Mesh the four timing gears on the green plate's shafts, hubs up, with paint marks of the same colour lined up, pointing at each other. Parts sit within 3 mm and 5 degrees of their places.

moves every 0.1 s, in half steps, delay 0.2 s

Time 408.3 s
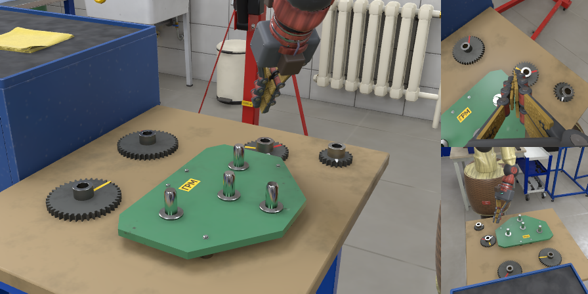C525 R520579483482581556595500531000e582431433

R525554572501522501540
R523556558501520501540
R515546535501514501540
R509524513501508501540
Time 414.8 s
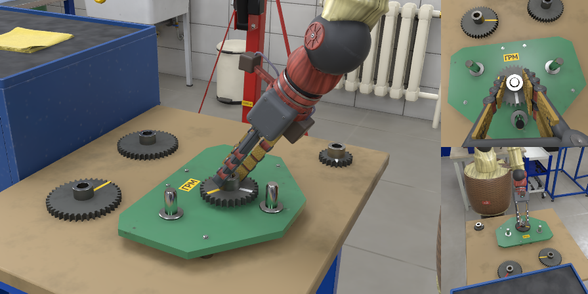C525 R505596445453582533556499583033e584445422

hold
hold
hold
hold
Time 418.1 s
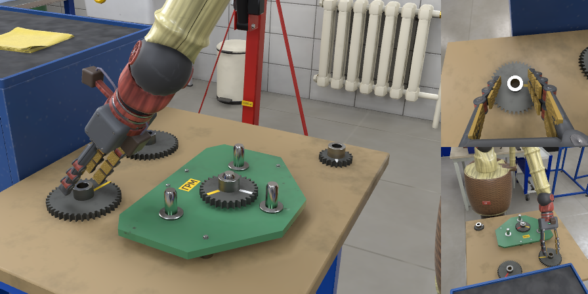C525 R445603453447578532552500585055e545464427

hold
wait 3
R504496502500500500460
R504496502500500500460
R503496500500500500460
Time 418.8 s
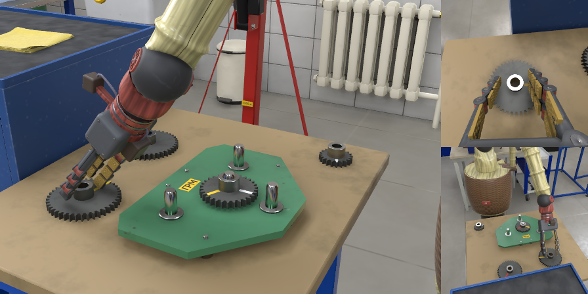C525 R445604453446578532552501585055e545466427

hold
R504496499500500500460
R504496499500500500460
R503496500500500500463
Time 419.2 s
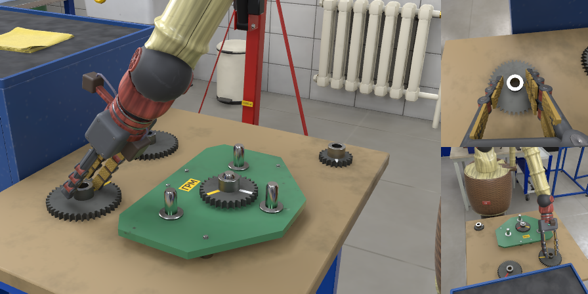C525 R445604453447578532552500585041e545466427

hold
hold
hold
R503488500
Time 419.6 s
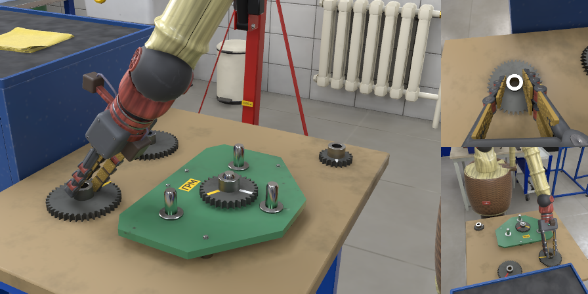C525 R445604453447578532552500585033e545465427

R504472499500502500500
R509446498500504500500
R513416494500508503500
R531396483500512503500
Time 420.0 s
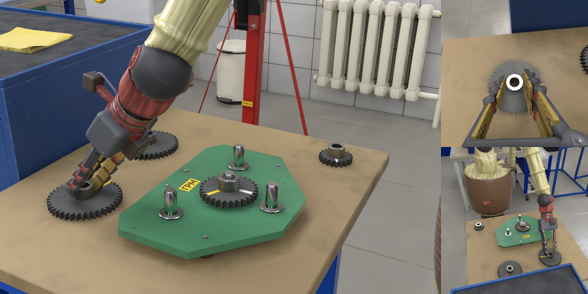C525 R445603453448579533553500585033e545464427

R551390473500516503500
R570400461501520501500
R585422453501522501500
R595448447501524501500
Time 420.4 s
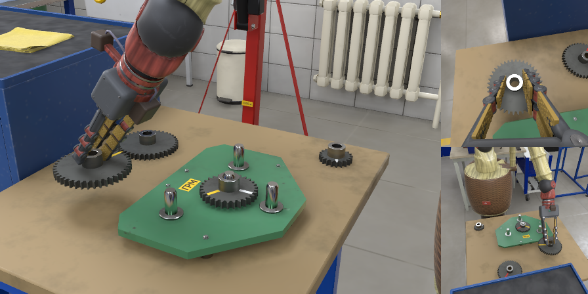C525 R455583448451579538562501579033e554445422

R601468444501526501500
R598488447501528501500
R587504454500526500500
R566518465500520500500
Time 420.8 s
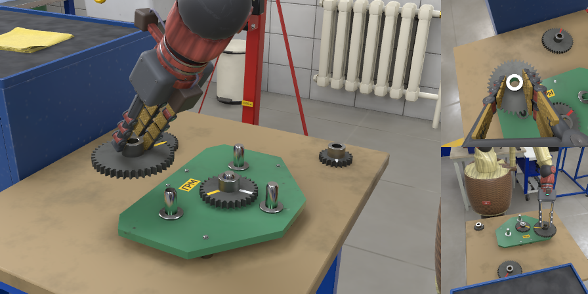C525 R472577438457578545573501568033e562438415

R541524479500514500500
R520516490500510500500
hold
hold
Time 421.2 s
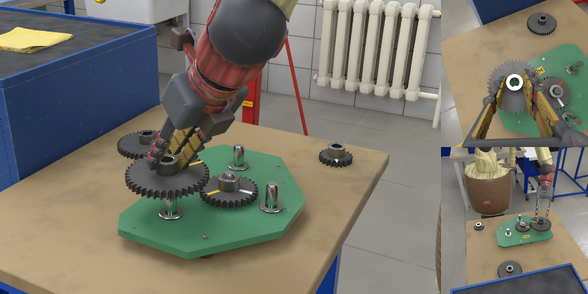C525 R483582432464578551581500558033e564439409

hold
R504492499501500501500
hold
hold
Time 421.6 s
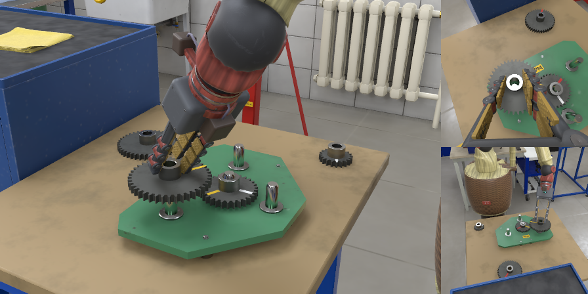C525 R483583431464578551582500557033e563439408

R503496497
R503504497499500501500
R503508497
R503508497
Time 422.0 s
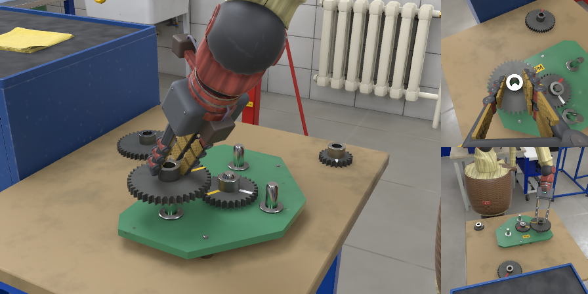C525 R483584431464578551582500557033e563440408

R504508499
R504514499
R503518500
R503522500
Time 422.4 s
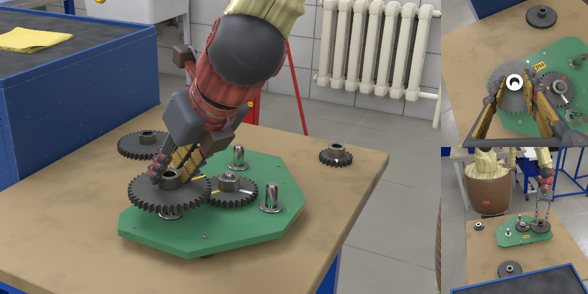C525 R483588431464579550582501557033e562442407

R503518500
R503514500
R503510500
R501514501500500500512
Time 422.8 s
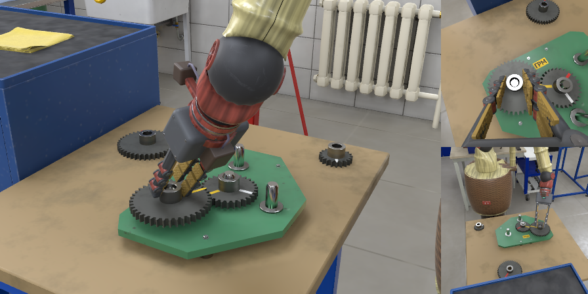C525 R483593431464579550582501557033e559446407

R501508501
hold
hold
hold
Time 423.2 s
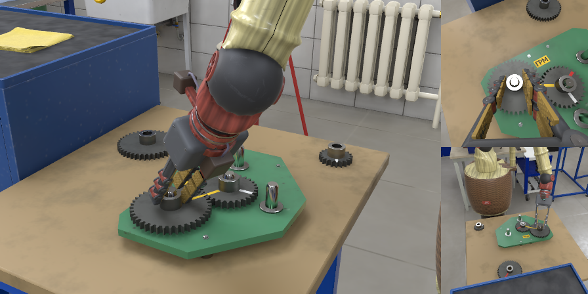C525 R483596431464579550582501557033e557449407

hold
hold
hold
hold
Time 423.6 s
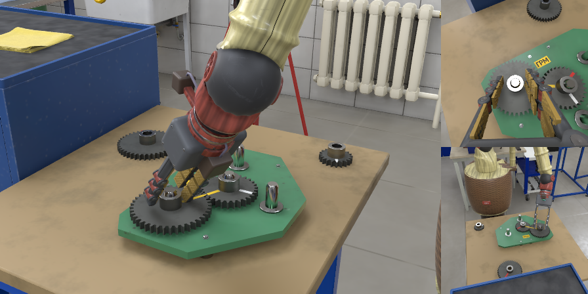C525 R483596431464579550582501557045e557449407

hold
R501478510500508500510
R497460530500516500500
R484448569500528500500
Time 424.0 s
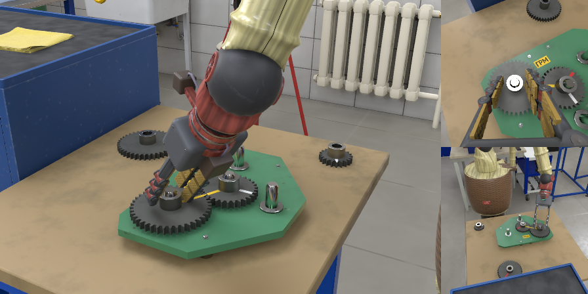C525 R483596431464579551582501557045e557449407

R476452605500536500500
R468462629500538500500
R469474639500538500500
R469484641500538500500
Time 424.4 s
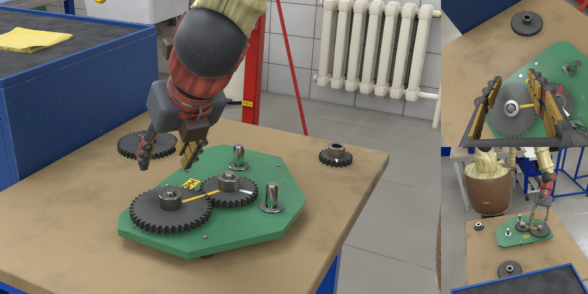C525 R479587447475579556592501539055e556445412

R467490640501538499500
R467496640501536499500
R469504639501536501500
R469514636501538501500
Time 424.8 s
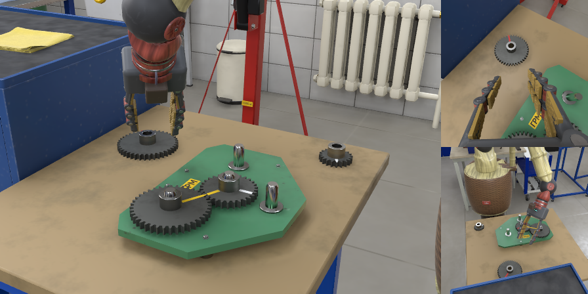C525 R472585475492580560599500514055e548449426

R472524625501538501500
R480532594501532501500
R490532558501524501500
R496518522
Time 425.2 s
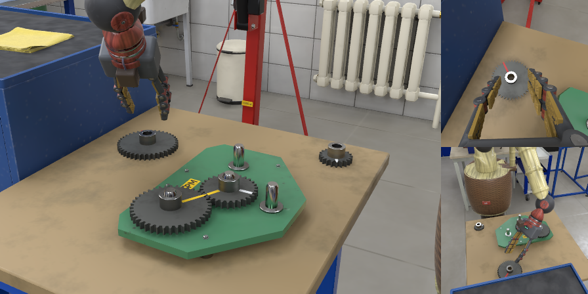C525 R466589502508580559599499487055e538461441

R500504506
hold
R504496499501500501500
hold
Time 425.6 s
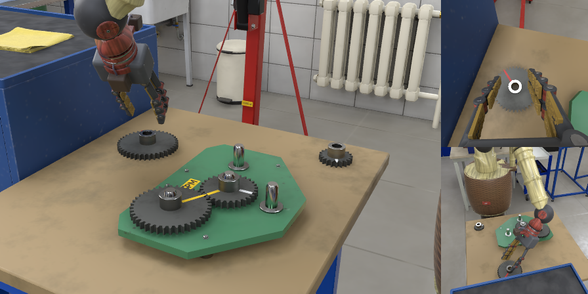C525 R465593507513580559598500479055e534469446

hold
R501514499501500499500
R501532499
R501544499
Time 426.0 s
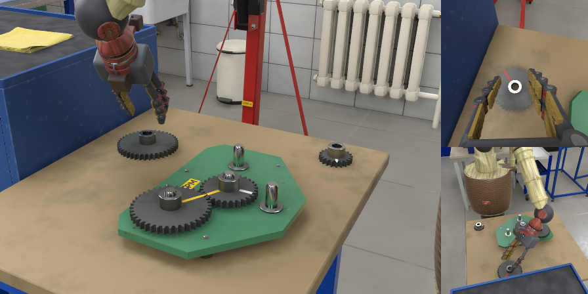C525 R464594507513579560598500479055e534470446

R501540501
R503532500
R504520499
R503508500
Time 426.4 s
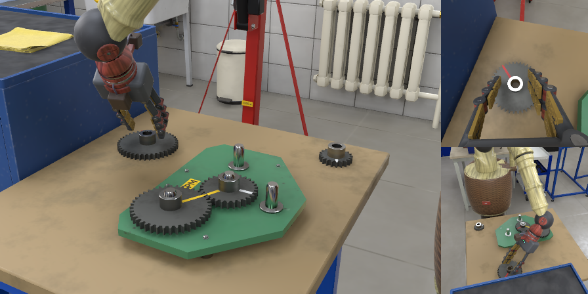C525 R464602507514579560598499479055e532475446

hold
hold
hold
hold
hold
